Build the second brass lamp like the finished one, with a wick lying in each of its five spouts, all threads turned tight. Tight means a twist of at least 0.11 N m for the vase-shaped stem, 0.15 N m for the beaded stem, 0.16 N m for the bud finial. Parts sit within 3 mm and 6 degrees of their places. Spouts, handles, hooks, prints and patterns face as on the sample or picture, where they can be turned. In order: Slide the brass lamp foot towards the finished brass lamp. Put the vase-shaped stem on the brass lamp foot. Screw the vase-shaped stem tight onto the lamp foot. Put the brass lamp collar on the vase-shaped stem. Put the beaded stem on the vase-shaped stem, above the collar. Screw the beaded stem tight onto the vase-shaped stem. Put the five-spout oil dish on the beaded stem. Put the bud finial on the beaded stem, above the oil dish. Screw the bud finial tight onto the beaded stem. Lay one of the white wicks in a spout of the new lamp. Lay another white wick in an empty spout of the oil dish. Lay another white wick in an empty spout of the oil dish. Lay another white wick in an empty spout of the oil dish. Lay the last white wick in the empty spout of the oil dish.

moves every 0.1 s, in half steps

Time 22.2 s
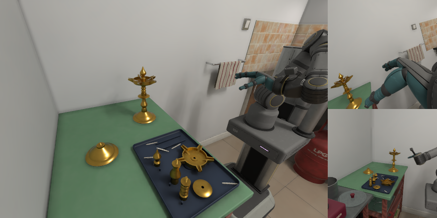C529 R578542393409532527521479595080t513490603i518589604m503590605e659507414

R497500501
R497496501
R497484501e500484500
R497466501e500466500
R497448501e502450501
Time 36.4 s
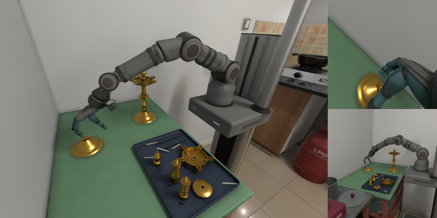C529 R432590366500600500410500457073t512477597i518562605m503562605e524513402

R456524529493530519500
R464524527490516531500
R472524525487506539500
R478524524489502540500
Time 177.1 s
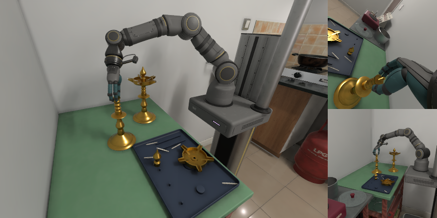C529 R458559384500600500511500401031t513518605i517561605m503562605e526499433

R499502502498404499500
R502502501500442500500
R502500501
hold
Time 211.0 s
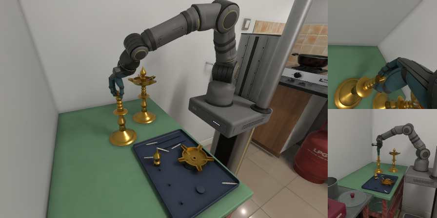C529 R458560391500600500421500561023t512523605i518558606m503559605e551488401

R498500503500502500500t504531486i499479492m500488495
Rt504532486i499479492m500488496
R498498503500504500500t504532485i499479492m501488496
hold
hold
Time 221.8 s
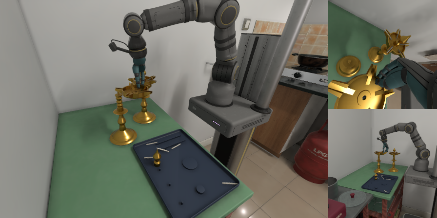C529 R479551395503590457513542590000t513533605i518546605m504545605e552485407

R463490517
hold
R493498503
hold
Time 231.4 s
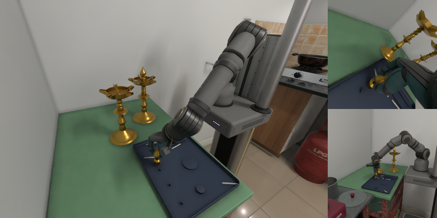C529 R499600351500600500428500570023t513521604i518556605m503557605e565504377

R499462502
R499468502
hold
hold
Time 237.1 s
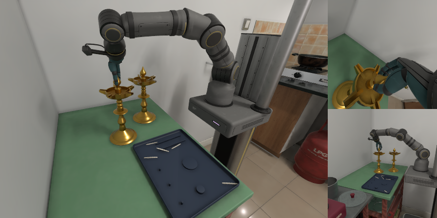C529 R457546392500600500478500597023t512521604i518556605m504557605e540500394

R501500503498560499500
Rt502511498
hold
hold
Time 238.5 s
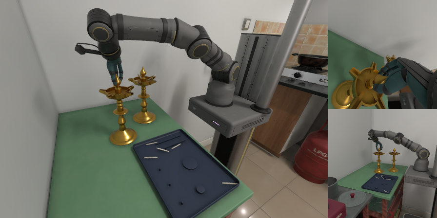C529 R457546393500600500503500600024t513520605i518556605m504557605e531509395

R501500498499438502500t500499500i500501500m500501500
R503500499499406502500t500498500i500502500m500502500
R503500499500386500500t500498500i500502500m500503500
R501500498500374500500t499497500i500503500m500503500
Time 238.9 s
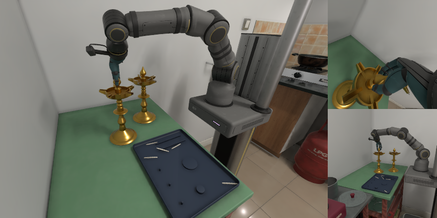C529 R457547392500600499459501591029t513518605i518559605m504559605e544495396

R500498500500372500500
R500496500499372502500t500499500i500503500
R499496502499372502500m500501500
R497496501499376502500
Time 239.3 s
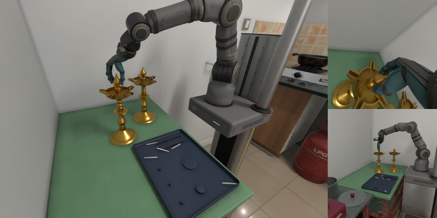C529 R458546392501600499408501538033t512516605i518562605m504561605e555483409

R497496501499380502500
R497496501499384502500
R497496501498386503500
R497498501499384502500
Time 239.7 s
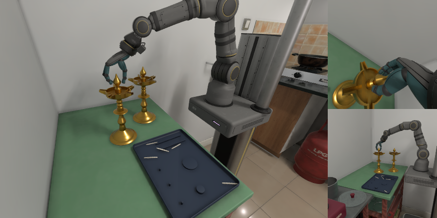C529 R458546392501600500405501470034t513516605i518562605m504562605e555480420

R499500502499380502500
R499500502497374501500
R499500502496372500500
R498500503496370500500
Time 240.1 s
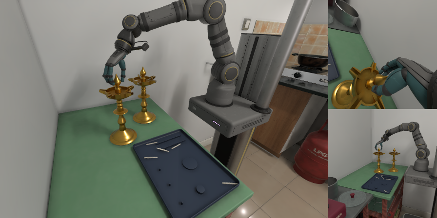C529 R458546392500600501447501415034t513516605i518562605m504562605e545484425

R500502504498370499500
R500502504498376499500
R499502502498388499500
R500500500498416499500
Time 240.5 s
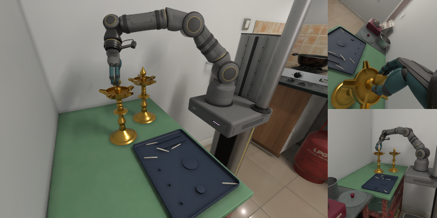C529 R458546393500600500518500402034t513516605i518562605m504562605e528497427

R500500500500450500500
hold
hold
hold
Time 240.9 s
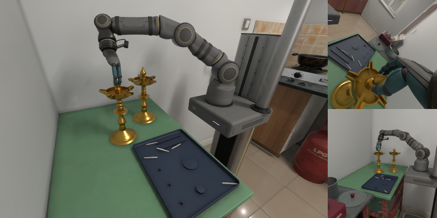C529 R458546393500600499539500408034t513516605i518562605m504562605e522505426

R500500500
Rt500506500i499495500m500496501
R500500500500502500500
Rt500506500i500495500m500495500
R500500500500504500500t500501500i500499500m500494500
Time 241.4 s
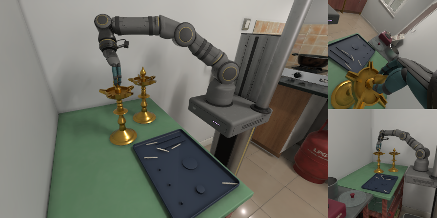C529 R458546393500600499538500408026t513520605i518559606m504558606e522505426

Rm500494500
Rt500504499i500497499m500499499
R501500503500518500500t501510498i500494499m500499499
R501500503500544500500t501512497i500493498m500499498
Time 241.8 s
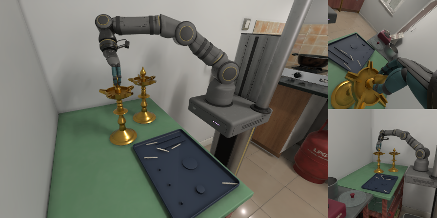C529 R458546392500600500536500407025t512520605i518558605m504557606e523503426

R501498503498576499500m500497499
R500498500500602500500
R500496500500620500500
R500496500500626500500t502511498i499492499m500496499
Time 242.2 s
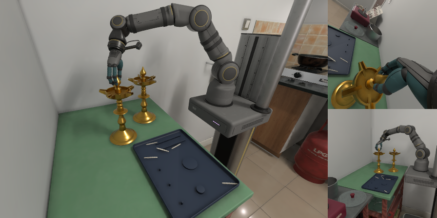C529 R458546392500600500475500403024t512521604i518558605m504557605e536490427

R498496499500628500500t502512497i499492498
R497496498500628500500t502513497i499491498m500495498
R497496498500626500500
R496494500500620500500
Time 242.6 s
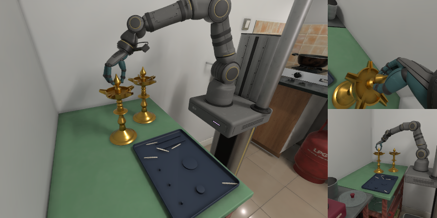C529 R458546392501600500416501446023t512521604i518557605m504556605e551481424

R496494500500616500500
R496496500500614500500
R497496501501616503500e512508437
R497496501502620501500
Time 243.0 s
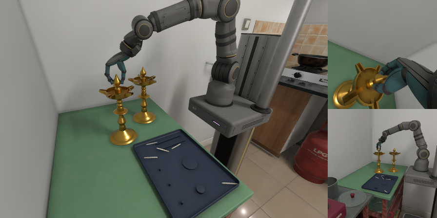C529 R458546392501600498401501510023t512521605i518557605m504556605e556480417

R497496501502626501500
R497496501503630499500
R499498502504630500500
R500498500503630499500
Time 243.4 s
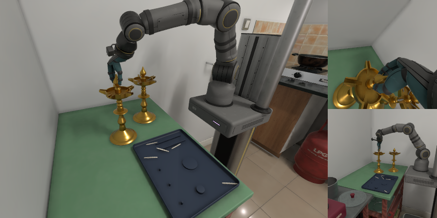C529 R457546392500600498427502569023t512521605i518557605m504556605e552487402

R499498502503628499500
R499498502501618498500
R499498502501602498500
R501498503501568498500
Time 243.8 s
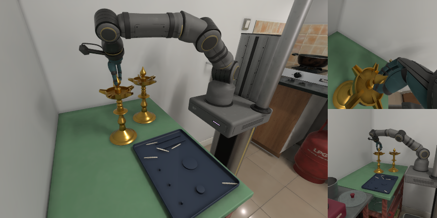C529 R457546392499600499495501600023t511521605i518557605m503557605e537503394

hold
hold
hold
hold
hold
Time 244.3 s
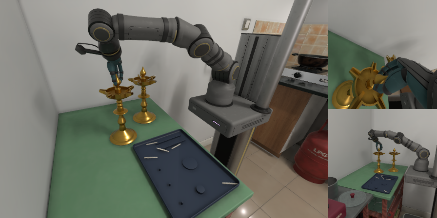C529 R457546393499600500504501600023t512521605i518557605m503557605e532508395

hold
R501496503t504514497m500496499
hold
hold
Rt501507498i500496499m500498499
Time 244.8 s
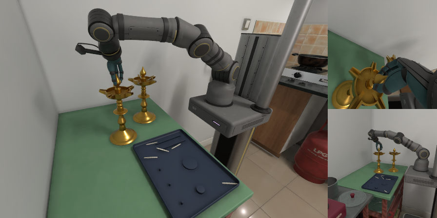C529 R457546393500600500504500600023t513521605i518557605m503556605e532508395

R501496503500494500500t499500500i500499500m501500500
R501496503500470500500t499499500i500501500m500501500
R502498501500438500500t499499500i500502500m500502500
R503500499500406500500t500499500i500503500m500503500
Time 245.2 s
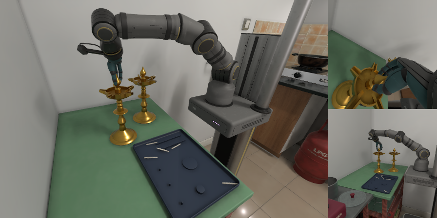C529 R457546393500600500490500599027t512518605i518558606m503558605e536503394

R503500499500386500500t500498500i500503500m500503500
R503498499500376500500t499496500i500503500m500504500
R501498498500372500500
R501498498500370500500t500499500
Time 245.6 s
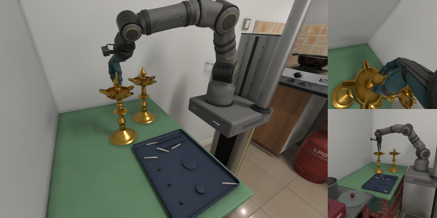C529 R458546393501600499429501570034t512515605i518562606m503562605e552487402

R498498499499372502500
R497496501499374502500
R497496501499380502500
R497496501499384502500
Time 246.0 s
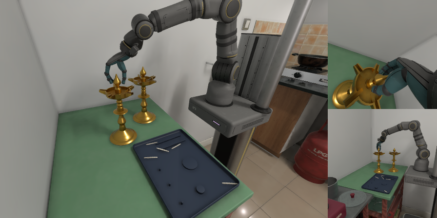C529 R458546392501600500400501503034t512515605i518562606m503562605e557480416

R497498501499388502500
R497498501497386501500
R497500501497380501500
R499500502497374501500
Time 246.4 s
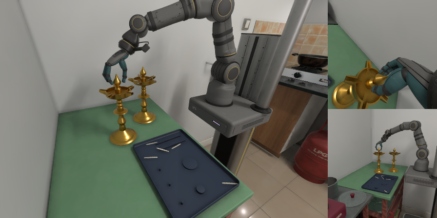C529 R458546392500600501420501440034t512515605i518562606m503562605e552481423

R499500502497370501500
R501500503496370500500
R501502503497370498500
R500502504498376499500
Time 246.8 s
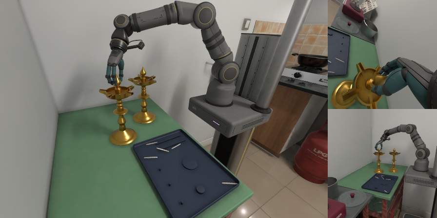C529 R458546392499600500473500404034t512515605i518562606m503562605e537489427

R499502502498388499500
R499502502500416500500
R500502500498452499500
R500500500500480500500
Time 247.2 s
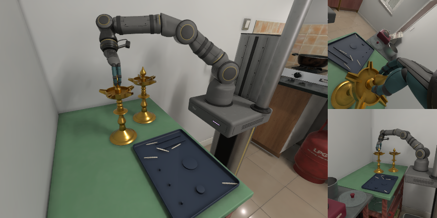C529 R458546393500600499537500407034t512515605i518562606m503562605e523503426

hold
hold
hold
Rt500507500i500494500m500495500
R500498500500502500500
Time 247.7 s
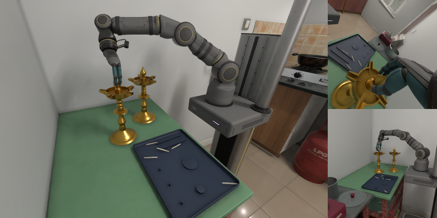C529 R458546393500600499539499408032t512517605i518561606m503561605e522504426

Rt500507500i500494500m500495500
R500498500500504500500t500501500i500499500m500494500
Rt500504499i500497499m500499499
R501500503500508500500t501510498i500494499m500498499
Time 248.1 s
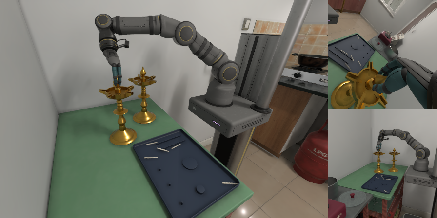C529 R458546393500600499537500407026t512519605i518558606m503557606e523503426

R501500503500530500500t501515496i499491498m500497498
R501498503500560500500t501515496
R500498500501592498500i499491497m500495498
R500498500500612500500t501509498i500493498m500496499
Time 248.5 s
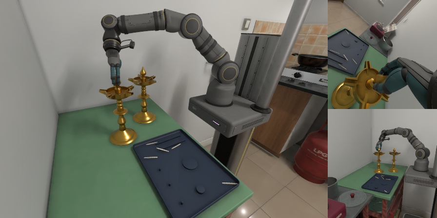C529 R458546393500600500518500402024t512521605i518557606m503558605e530495427

R498496499500624500500
R498496499500626500500
R497496501500628500500t501511497
R497496501500628500500t502512497i499492498
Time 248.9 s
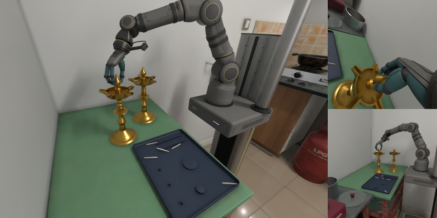C529 R458546392501600500441501419024t512521605i518557605m503558605e546483425

R494494501500624500500t502511497
R494494501499618502500t501512497i499491498
R494496501499614502500t501513497
R496496502499614502500t500511498i499492498
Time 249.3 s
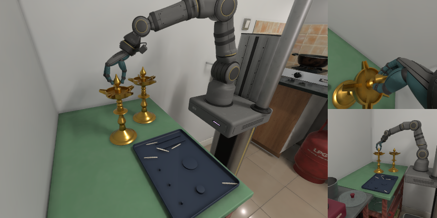C529 R458546392501600500403501477024t513521605i518557606m503558605e556480420

R498496503500618500500t500509498i499493498e504514431
R498496503500624500500t500510498
R499496502502628501500m501497499
R499498502502630501500
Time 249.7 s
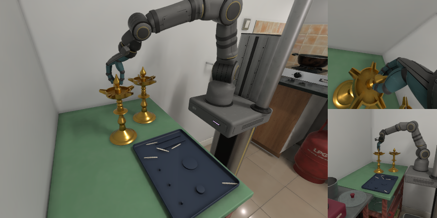C529 R457546392501600499411501545024t513520605i518557605m503557605e555483408

R501498503502630501500
R502500504500630500500t500512497i500493498m500497499
R501498506500624500500t500513497i500492498
R500498504501612498500t500514496i500491498m500496499
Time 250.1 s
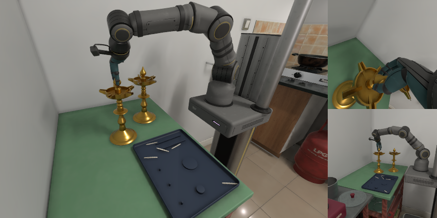C529 R457546392500600499458501591024t513520605i518557605m504557605e543497395

R501498503501584498500
R502498504499548497500t501514496i499492498
R502498504498520499500
Rt502512497i499493498
